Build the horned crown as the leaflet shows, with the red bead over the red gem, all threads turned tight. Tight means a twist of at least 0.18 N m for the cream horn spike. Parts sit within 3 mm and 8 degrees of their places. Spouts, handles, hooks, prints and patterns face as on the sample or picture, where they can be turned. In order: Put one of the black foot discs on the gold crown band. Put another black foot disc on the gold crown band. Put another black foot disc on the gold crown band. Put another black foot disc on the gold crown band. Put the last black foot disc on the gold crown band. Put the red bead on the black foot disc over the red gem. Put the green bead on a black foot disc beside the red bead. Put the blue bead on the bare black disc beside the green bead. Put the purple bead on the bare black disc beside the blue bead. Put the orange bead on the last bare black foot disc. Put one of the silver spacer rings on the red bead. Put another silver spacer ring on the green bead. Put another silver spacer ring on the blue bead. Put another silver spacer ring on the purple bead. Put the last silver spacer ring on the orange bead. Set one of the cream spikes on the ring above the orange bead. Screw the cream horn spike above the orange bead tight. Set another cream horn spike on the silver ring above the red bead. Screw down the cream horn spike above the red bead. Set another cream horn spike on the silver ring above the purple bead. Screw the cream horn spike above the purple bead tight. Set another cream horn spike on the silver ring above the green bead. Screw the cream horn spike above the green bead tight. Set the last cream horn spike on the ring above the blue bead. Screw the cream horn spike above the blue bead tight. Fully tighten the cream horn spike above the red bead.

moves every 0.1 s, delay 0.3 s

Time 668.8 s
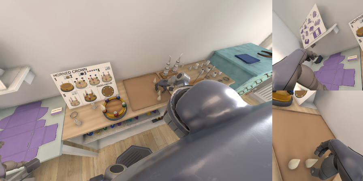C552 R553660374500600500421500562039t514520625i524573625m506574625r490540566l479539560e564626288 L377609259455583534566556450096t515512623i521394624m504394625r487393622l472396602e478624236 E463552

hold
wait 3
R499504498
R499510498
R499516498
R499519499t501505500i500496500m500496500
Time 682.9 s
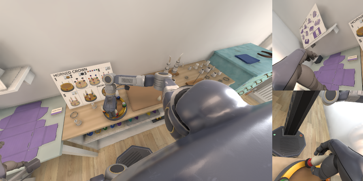C552 R463647320500600500498500400031t515524624i524570626m506570625r490540566l478540559e537593339 L377609259455583534566556450096t515512623i521394624m504394625r487393622l472396602e479623236 E463552

Rt500498500i500499500m500495500
Rm500495500
Rt500501500i500497499m500499500
R501500500501502500500t500506499i499494499m500498499
R500500500501511500500t501511498i499492498m500496498r500500497l501500498
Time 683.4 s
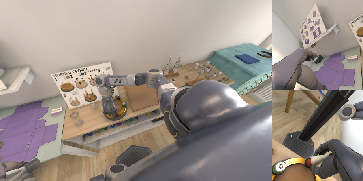C552 R463647320500600500533500405023t515526624i524565626m506562626r490540566l478540559e525589341 L377609259455583534566556450096t515512623i521394624m504394625r487393622l472396602e479623236 E463552

R500500500500522500500t501515496i499490497m500493496e519505500
R501500500500536500500m500493497r500500497l501500497
R501500500500546500500r500500497e545515493
R501500500500550501500t503514497r500500497l500500498
R501500499500552501500t504514497r500500497l500500498e549517483
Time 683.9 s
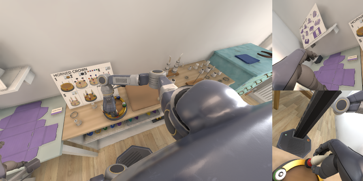C552 R463647320500600500510500400020t514528624i525563626m507561625r490540563l479540557e529590341 L377609259455583534566556450096t515512623i521394624m504394625r487393622l472396602e479623236 E463552

R501500499500552500500
R501500499500552500500t505514497i498491498r500501497l500501498
R501500498500552500500
R502500498500551500500
R501501497500551500500t505514496m499493497r500501498l500501498
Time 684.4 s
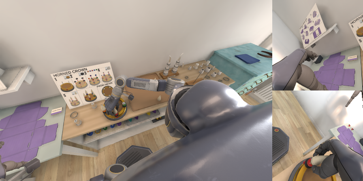C552 R463647321501600501425501434019t513528624i525563625m507562625r490540560l479540554e554598333 L377609259455583534566556450096t515512623i521394624m504394625r487393622l472396602e478624236 E463552

R501501496500551500500
R500500496500551501500
R500500497500552500500t506514496r499502499
R499500497500552500500
R499499497500550500500
